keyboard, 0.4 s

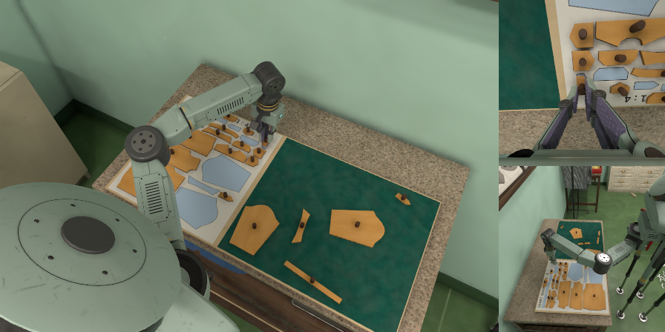R 38 992 766, 0 100 0, -85 0 53, 11. Base. Camera 1042, -1 84 55, 100 2 0

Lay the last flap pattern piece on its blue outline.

> f9 e1 z17
